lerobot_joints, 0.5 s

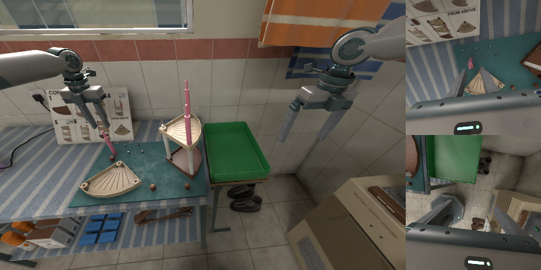R joints -22 131 25 119 123 -71 40, 476 -369 267, 0 0 -100, 0 -100 0, 128. L joints 111 45 -111 75 106 -88 27, 695 392 204, 0 0 -100, 0 -100 0, 42. Torso joints 668. Base. Camera 140 -7 583, 76 -7 -64, -9 -100 0
{"right_j1.pos": -21.7, "right_j2.pos": 130.8, "right_j3.pos": 24.5, "right_j4.pos": 118.8, "right_j5.pos": 122.8, "right_j6.pos": -70.5, "right_j7.pos": 39.6, "right_grip.pos": 100, "left_j1.pos": 111.1, "left_j2.pos": 44.8, "left_j3.pos": -111.4, "left_j4.pos": 75.4, "left_j5.pos": 106.0, "left_j6.pos": -87.8, "left_j7.pos": 27.3, "left_grip.pos": 33, "t1.pos": 668.1, "forward.pos": 0.0, "left.pos": 0.0, "turn_left.pos": 0.0}

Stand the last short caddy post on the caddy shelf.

{"right_j1.pos": -21.7, "right_j2.pos": 130.9, "right_j3.pos": 24.5, "right_j4.pos": 118.8, "right_j5.pos": 122.8, "right_j6.pos": -70.5, "right_j7.pos": 39.6, "right_grip.pos": 100, "left_j1.pos": 109.8, "left_j2.pos": 45.5, "left_j3.pos": -111.6, "left_j4.pos": 75.0, "left_j5.pos": 104.9, "left_j6.pos": -86.9, "left_j7.pos": 26.4, "left_grip.pos": 33, "t1.pos": 668.1, "forward.pos": 0.0, "left.pos": 0.0, "turn_left.pos": 0.0}
